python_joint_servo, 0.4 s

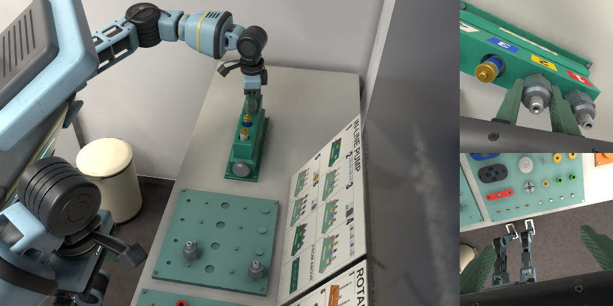R joints 151 52 -86 103 -61 114 -123, 423 -280 378, 0 0 -100, 0 -100 0, 110. L joints 131 63 -107 74 97 -87 -159, 545 509 132, 0 0 -100, -19 98 0, 33. Torso joints 402. Base. Camera 675 -589 982, -13 71 -69, 99 17 -1
right.servo_j([2.634, 0.911, -1.507, 1.792, -1.070, 1.991, -2.139])
right.gripper.move(0.110)
left.servo_j([2.281, 1.099, -1.869, 1.299, 1.699, -1.517, -2.775])
left.gripper.move(0.033)
torso.move(0.402)
base.move(0.000, 0.000, 0.000)

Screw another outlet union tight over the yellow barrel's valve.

left.servo_j([2.278, 1.094, -1.870, 1.291, 1.703, -1.522, -2.778])
left.gripper.move(0.046)
